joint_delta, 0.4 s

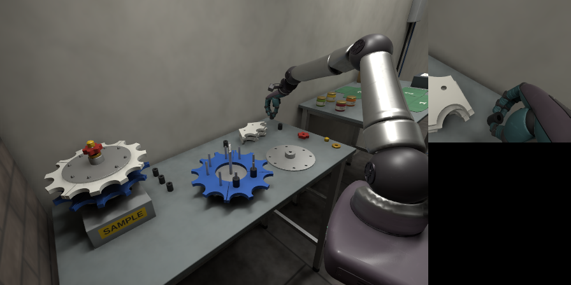R joints 64 56 32 61 -17 34 -18, 567 -485 927, 0 0 -100, 91 -41 0, 15, tips 15 33 124, 23 62 125, 6 62 125, -10 42 56, -22 42 51. Torso joints 644. Base. Camera 112 516 1374, 57 -67 -48, -79 -61 -8

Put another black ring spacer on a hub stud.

R489337497722487429617485t501513495i500494498m500494498r500500500l500500500 B500500500
